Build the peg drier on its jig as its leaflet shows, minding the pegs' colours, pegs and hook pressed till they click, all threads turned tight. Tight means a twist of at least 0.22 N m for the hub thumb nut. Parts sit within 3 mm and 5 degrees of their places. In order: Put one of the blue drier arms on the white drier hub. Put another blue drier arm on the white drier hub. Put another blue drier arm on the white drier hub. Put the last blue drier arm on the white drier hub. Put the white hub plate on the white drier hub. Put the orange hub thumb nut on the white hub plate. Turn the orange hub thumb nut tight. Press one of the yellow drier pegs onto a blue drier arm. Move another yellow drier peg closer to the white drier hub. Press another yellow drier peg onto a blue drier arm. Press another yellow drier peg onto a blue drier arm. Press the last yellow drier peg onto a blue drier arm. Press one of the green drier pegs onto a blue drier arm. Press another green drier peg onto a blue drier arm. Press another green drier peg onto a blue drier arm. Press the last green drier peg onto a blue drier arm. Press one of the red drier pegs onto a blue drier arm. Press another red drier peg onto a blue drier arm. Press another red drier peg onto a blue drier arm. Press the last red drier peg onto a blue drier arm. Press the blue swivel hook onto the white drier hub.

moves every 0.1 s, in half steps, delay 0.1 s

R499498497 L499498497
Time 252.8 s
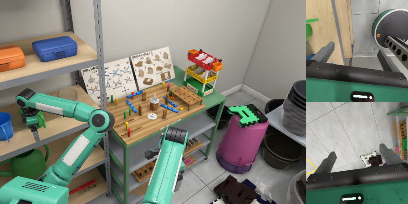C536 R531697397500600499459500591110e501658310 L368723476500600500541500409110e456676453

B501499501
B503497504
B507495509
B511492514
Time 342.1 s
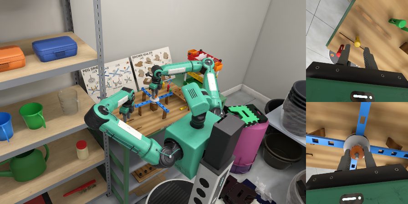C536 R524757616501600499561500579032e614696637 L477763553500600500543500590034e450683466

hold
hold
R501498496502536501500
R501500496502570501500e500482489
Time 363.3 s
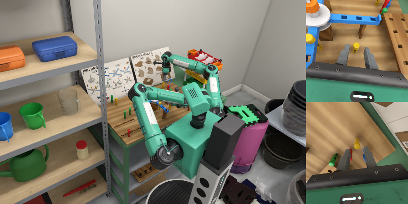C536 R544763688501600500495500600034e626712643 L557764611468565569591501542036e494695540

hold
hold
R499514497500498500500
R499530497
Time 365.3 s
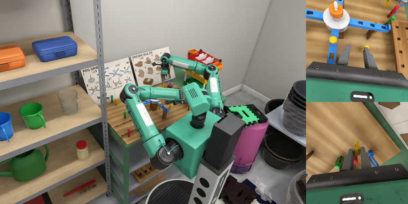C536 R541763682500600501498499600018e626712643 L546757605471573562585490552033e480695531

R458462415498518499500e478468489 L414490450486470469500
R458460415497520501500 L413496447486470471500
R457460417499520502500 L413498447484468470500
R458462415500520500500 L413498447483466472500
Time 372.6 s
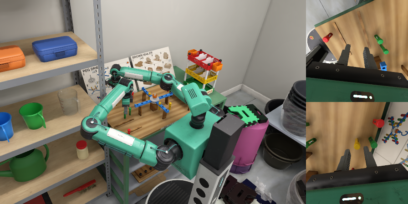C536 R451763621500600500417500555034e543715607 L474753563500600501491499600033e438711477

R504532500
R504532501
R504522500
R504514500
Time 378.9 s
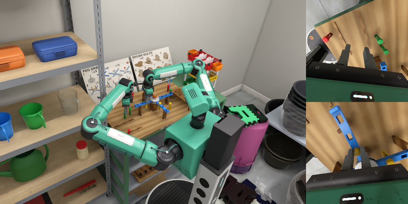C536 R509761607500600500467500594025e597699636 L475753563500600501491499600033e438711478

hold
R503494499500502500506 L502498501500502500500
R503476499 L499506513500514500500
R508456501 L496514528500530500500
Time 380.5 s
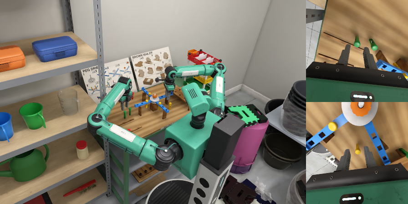C536 R549758616500600500478500598034e639706639 L471763584501600500560499580033e441720496

R521514502
R507504498
hold
hold
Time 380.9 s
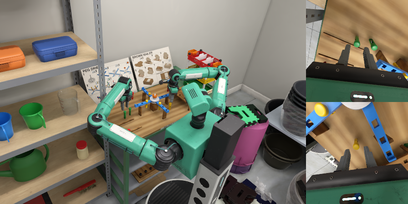C536 R554763617500600500479500598034e645709639 L471763584501600500560499580033e441720496

hold
hold
hold
R499496497
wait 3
R502518494502500501500
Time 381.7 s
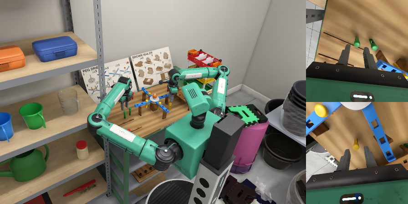C536 R554763617500600500479500598034e645709639 L471763584501600500560499580033e441719496

R503534493
R502532494
R501522496
R501516498
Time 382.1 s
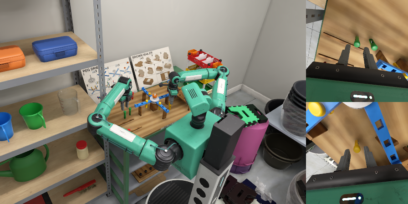C536 R554768617500600500479500598034e645711640 L471763584501600500560499580033e441719496

R501510498
R501504498
hold
R499500497501500498466
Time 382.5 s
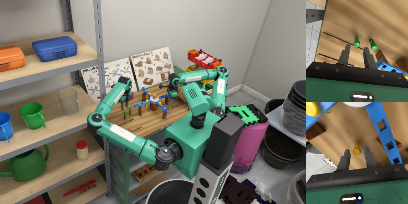C536 R554771617500600500479500598034e645713640 L471763584501600500560499580033e441719496

hold
hold
R501498496
R501494496
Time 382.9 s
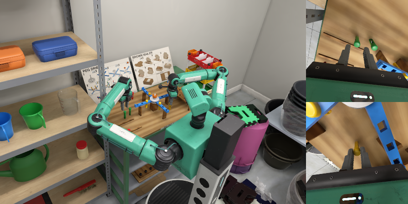C536 R554771617501600500479500598017e644712640 L471763584501600500560499580033e441719496

R501478498
R497458501500498500500
R488436504500494500500e490472494
R477418508500492500500e479462492
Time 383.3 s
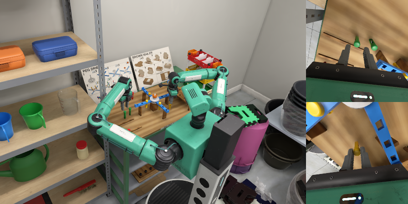C536 R554767617500600500479500598017e644711640 L471763584501600500560499580033e441719496

R472410511500492500500e472462494
R472414513500490500500e468464494
R468428516502488501500
R463446518502486501500
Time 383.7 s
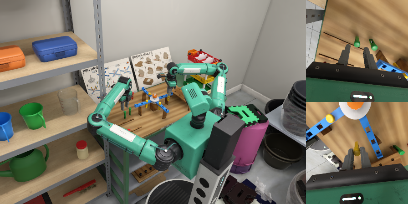C536 R549749620500600500472500596017e640703638 L471763584501600500560499580033e441719496

R460468519500486500500
R460486519500486500500
R471504514500490500500
R484516507502494501500
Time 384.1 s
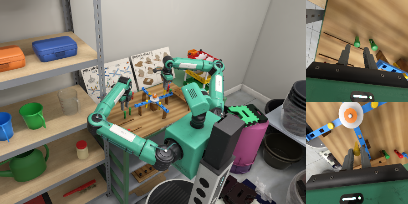C536 R539741625500600500461500592017e630700638 L471763584501600500560499580033e441719496

R496514500
R501504498
hold
hold
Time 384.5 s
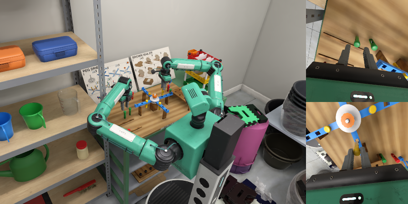C536 R538744626500600501460499592017e630701639 L471763584501600500560499580033e441719496

R498502499500498500500
R497508501500496500500
R498512499
R501516498
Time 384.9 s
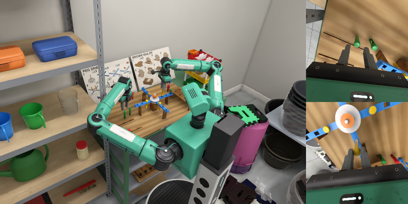C536 R538746626500600500458500591017e630701639 L471763584501600500560499580033e441719496

R501518496
R501516498
R501510498
hold
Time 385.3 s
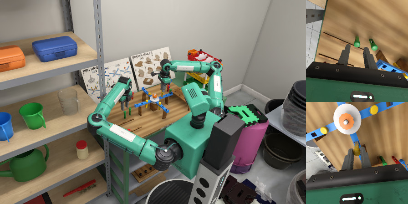C536 R538749626500600501458499591017e630703640 L471763584501600500560499580033e441719496

hold
hold
R501520498e497502501
R501542498
R501548498
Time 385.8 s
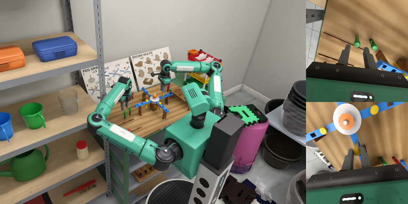C536 R538751626500600501458499591017e630703640 L471763584501600500560499580033e441719496

R499540497
R501534498
R501528498
R501516498
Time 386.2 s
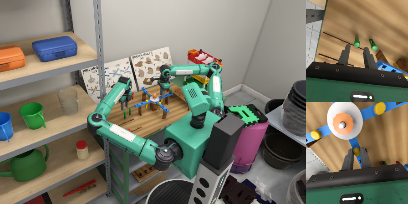C536 R538761626500600501458499591017e630707641 L471763584501600500560499580033e441719496

hold
hold
R501516498
R501514498 L501502498
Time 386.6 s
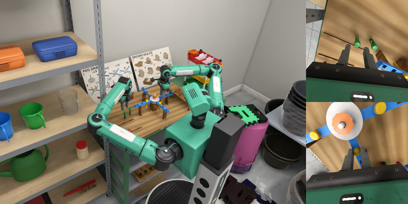C536 R538761626499600501458499591017e630707641 L471763584501600500560499580033e441719496

R501506498 L501516498499500502500
R501498498 L500532500499502502500
L503532499499502502500
L501522496
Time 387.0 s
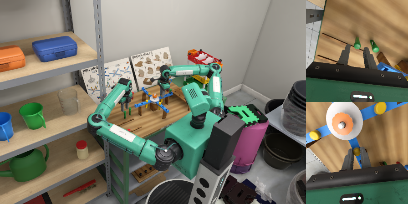C536 R538761626500600501458499591017e630707641 L471768584500600500561500579033e440722496

L501514496
L501510498
L501506498
R501498496500500500511 L501502498500500500467
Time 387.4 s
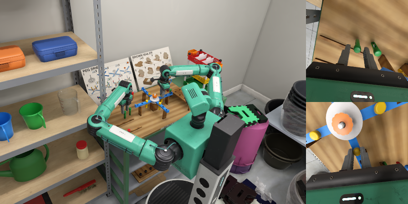C536 R538761626500600501458499591017e630707641 L471771584500600499561501579033e440723496

hold
hold
hold
R501494498500500500506 L501494498
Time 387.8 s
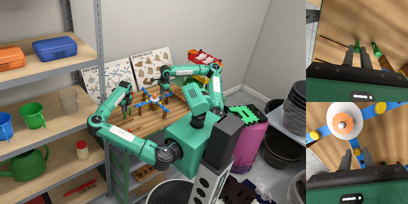C536 R538761626500600501458499591028e630707641 L471771584500600499561501579017e440723496

R500478500 L503476499502496501500
R502464505 L508452501502490501500
R511468517500504500500e508488495 L521428508500476500500e517458517
R521482534500508500500 L533414515499458497500e526446527
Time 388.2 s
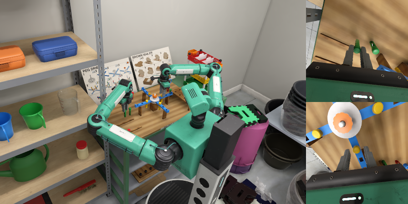C536 R538757627500600500458500591034e630706641 L472766584499600500558500582017e441721496

R535500560500512500500 L541406520501448498500
R543512579500514500500 L541410520500446500500
R548518587500516500500 L539428521500450500500
R547518589500518500500 L540450520501450498500
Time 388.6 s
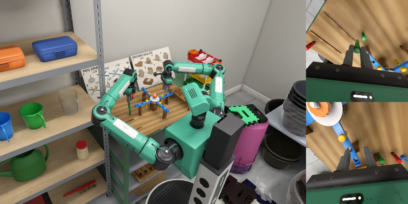C536 R546757641500600500467500594034e640710641 L481745589499600499521501598017e449706504

R545518588501518498500e530520499 L541470520501444498500
R543516583501516498500e525514497 L546484524501436498500
R535510565500512500500 L550496526501432498500
R526506544500508500500 L550498526503432499500e535476533
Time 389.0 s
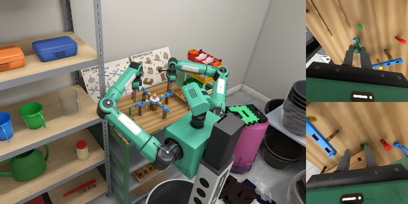C536 R555761660500600499479501598034e647714640 L490740595500600499477501597017e456701511

R513502522503504499500 L546502524503436499500
L540506520501444498500
L527516513501462498500
L517522506500478500500
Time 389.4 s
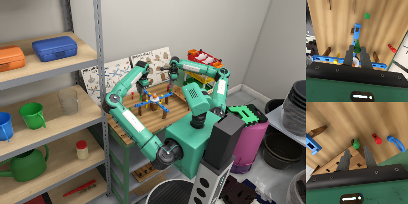C536 R558762665500600500482500598034e647715640 L500741600500600499437501578017e461698516

L508516501500490500500
hold
hold
hold
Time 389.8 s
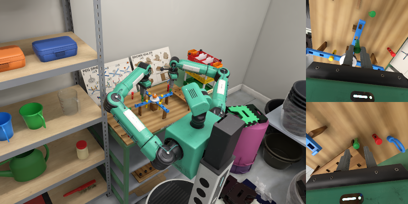C536 R558762665501600500482500598034e647715640 L501744601500600499432501574017e461698517

L500502494500494500500
L499508491500488500500
L500512494500490500500
L500516496
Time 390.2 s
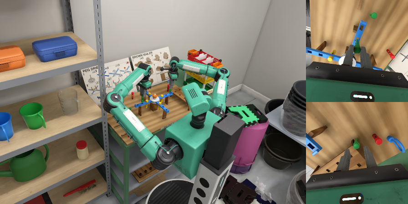C536 R558762665500600500482500598034e647715640 L501745600500600499428501570017e461698516

L501518498
L499518497
hold
L500502496
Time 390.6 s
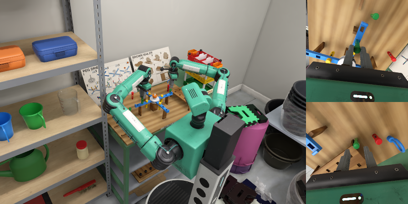C536 R558762665500600500482500598034e647715640 L501750600500600499428501569017e460700516

hold
L501498498
L501502498
L501520498
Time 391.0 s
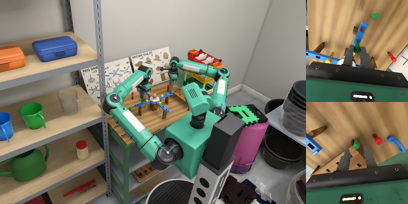C536 R558762665500600500482500598034e647715640 L501750600500600499428501569017e460701516

L499540497
L499546497
L499542497
L501536498
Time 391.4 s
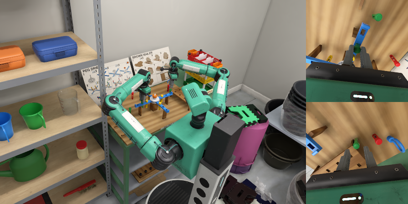C536 R558762665500600500482500598034e647715640 L501758600500600499428501569017e459704517

L501528496
L501516496
hold
hold
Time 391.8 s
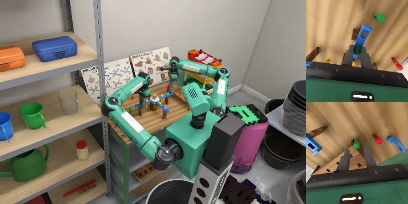C536 R558762665500600500482500598034e647715640 L501762600500600500428500569017e458706517

L499502497
L499498497500500500511
hold
L501498496
L501496496
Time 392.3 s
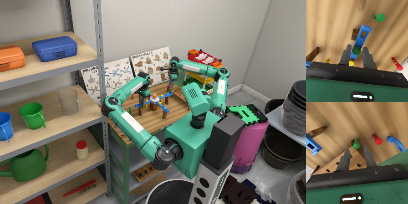C536 R558762665501600500482500598034e647715640 L501762600500600499428501569028e458707517

hold
L501490498
L499484497
L500486496
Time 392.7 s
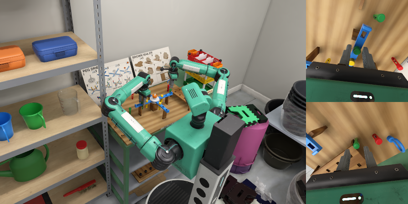C536 R558762665500600500482500598034e647715640 L501761600500600499428500569028e458706517

hold
L501498498
hold
hold
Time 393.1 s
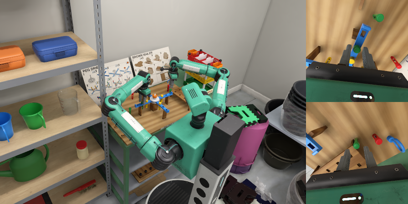C536 R558762665500600500482500598034e647715640 L501760600500600499428500569028e458706517

hold
L500500496500500500472
hold
hold
L501498498
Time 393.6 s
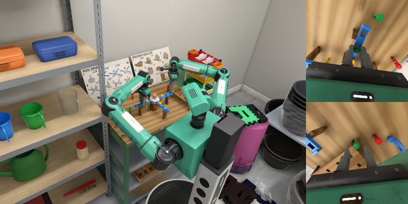C536 R558762665500600500482500598034e647715640 L501760600500600499428501569017e458706517

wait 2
L500498496500502500500
hold
L501500498
L501510498
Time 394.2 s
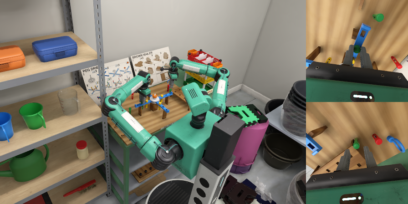C536 R558762665500600500482500598034e647715640 L501760600500600499428501570017e458706517

L501520498
L499522497
hold
hold
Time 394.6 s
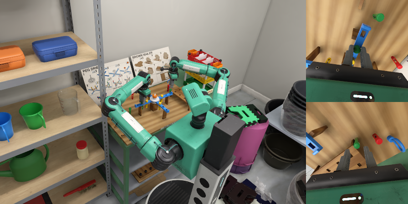C536 R558762665500600500482500598034e647715640 L501761600500600500428500570017e458706517

L499518497500500500500
hold
R499500497 L499516497
R499516497 L501506498
R498530499 L501498498
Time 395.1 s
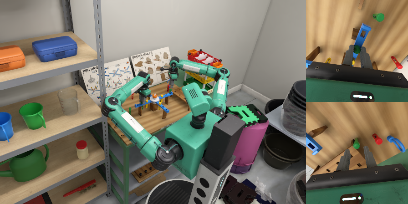C536 R558762665500600500482500598034e647715640 L501761600500600500428500570017e457706517

R500530500 L501496498
R501522496
R501512496
R501508496
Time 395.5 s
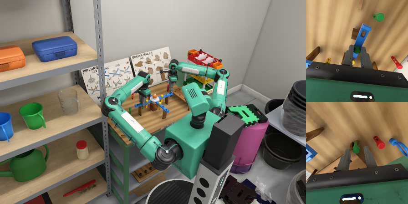C536 R558769665501600500482500598034e648717641 L501761600500600499428500570017e458706517

R501504498
R499502497
hold
hold
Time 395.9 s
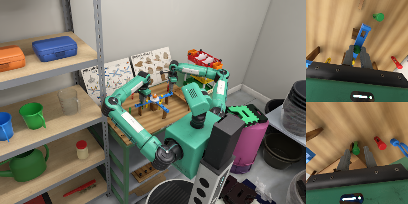C536 R558770665500600500482500598034e648718641 L501761600500600499428500570017e458706517

R501498496499500502466 L500498496500500500511
Le502496501
hold
hold
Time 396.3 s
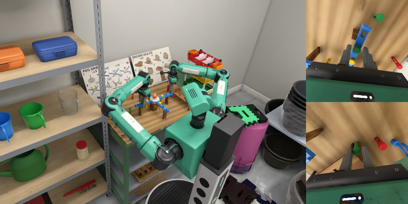C536 R558770665500600499482501598018e648718641 L501761600500600499428500570028e458706517

R499494497 L501496498500500500506
R501474498 L498478499
R501450496 L493462502502504501500
R500426494 L478466507500508504500
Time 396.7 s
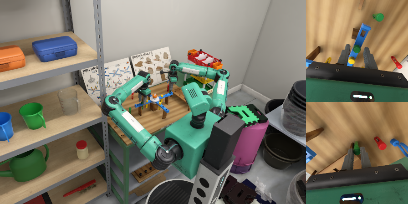C536 R558767665500600499482501598017e648717640 L501758600500600499429500570034e458704517

R497416490501498498500e485466494 L459484516498514510500
R492428477501494498500 L437500529496522516500
R485448460500490500500 L421508538497528518500
R478458436500486500500 L416512540497530520500
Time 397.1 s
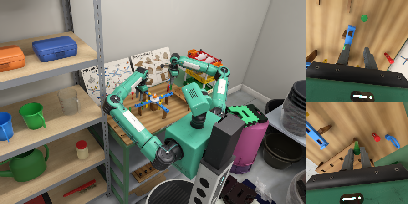C536 R557753663500600500480500598017e646712639 L493755605493600498436497577034e460703519

R471460414500482500500 L413514542494530521500
R468460404500480500500 L411512541493530523500
R469464407500480500500e472468496 L411512541491530522500
R472472416500482500500 L411512543491530522500
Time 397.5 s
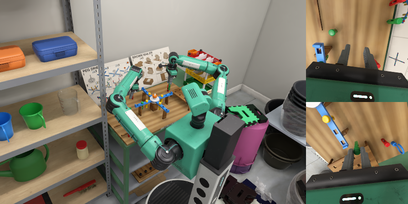C536 R551744647500600500468500595017e643707639 L474758614479598497456493590034e464706524

R478480434500484500500 L411512543489530522500
R486500458498490499500 L413512542489530522500
R492514476 L418512541488528521500
R496514488 L434508532489522517500
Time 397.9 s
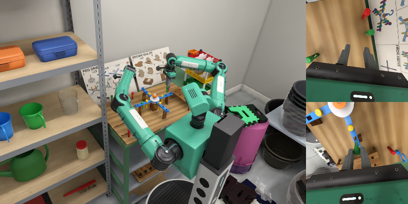C536 R546741633500600500457500590017e638703638 L455761624464593496478496597034e470710532

R500504496500498500500 L455504521493516512500
L476500508499510508500
L492498499500504504500
hold
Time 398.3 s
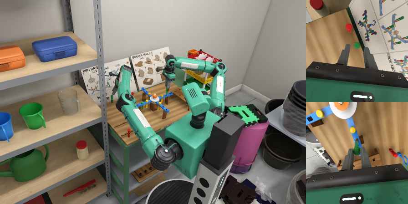C536 R546743632500600500456501590017e638703639 L445763630456590496491500600034e476715538

hold
R500504500500496500500 L501500498
R497508501500492500500
R498512499502492501500
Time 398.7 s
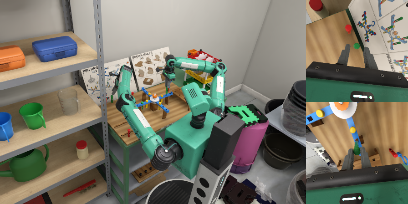C536 R546743632500600500455501589017e638703639 L445763630455589496491500600034e476715538

R499516497
R501518496500500500500
R501518496
R499510497
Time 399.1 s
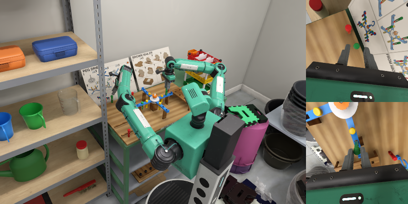C536 R546747632500600500452500588017e638705639 L445763630455589496491500600034e476715538

hold
hold
hold
R501520496
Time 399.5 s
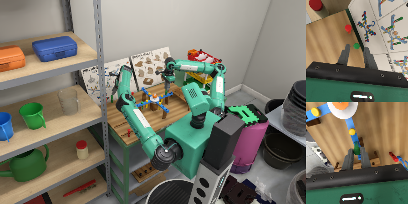C536 R546748632500600500452500588017e638706639 L445763630455589496491500600034e476715538

R501542498e502514505
R501548498e500514504
R499540497e500512504
R499534497
